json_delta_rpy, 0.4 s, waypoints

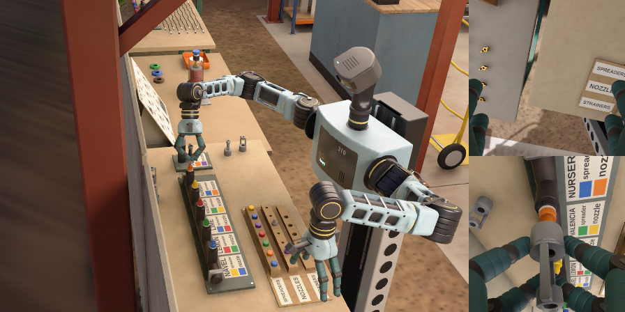R 479 -312 1039, 16 39 -91, -93 37 0, 21, tips 19 -18 129, 19 19 130, -19 4 125, -19 -4 125. L 462 400 1126, 0 0 -100, 0 -100 0, 112, tips 19 66 131, 19 -66 131, -19 -66 131, -19 66 131. Base. Camera 1113 1166 2076, -40 -74 -54, -89 45 5

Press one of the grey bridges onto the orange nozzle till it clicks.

{"right": {"position": {"x": 1.1, "y": 2.6, "z": -3.1}, "rotation": {"roll": 0.0, "pitch": 2.0, "yaw": -1.8}, "grip": 0.06, "thumb": {"thumb_x": 0.0, "thumb_y": 35.4, "thumb_z": -23.3}, "index": {"index_x": 0.0, "index_y": -51.9, "index_z": -49.5}, "middle": {"middle_x": 0.0, "middle_y": -36.0, "middle_z": -37.0}, "ring": {"ring_x": 0.0, "ring_y": 36.0, "ring_z": -37.0}}, "left": {"position": {"x": 0.0, "y": 0.1, "z": 0.0}, "rotation": {"roll": 0.0, "pitch": -0.1, "yaw": 0.0}}, "base": {"forward": -0.2, "left": 0.0, "turn_left": 0.0}}
